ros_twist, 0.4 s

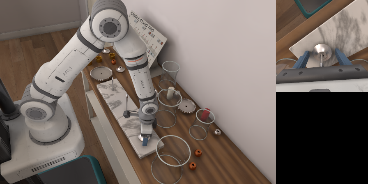R 435 -138 40, 0 0 -100, 44 90 0, 78. Base. Camera 117 -595 865, 36 62 -70, 89 -45 6

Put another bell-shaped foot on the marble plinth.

twist: {linear: {x: 0.000, y: 0.005, z: 0.121}, angular: {x: 0.00, y: 0.01, z: -0.01}}
gripper: {position: 0.078}
cmd_vel: {linear: {x: 0.000, y: 0.000}, angular: {z: 0.000}}
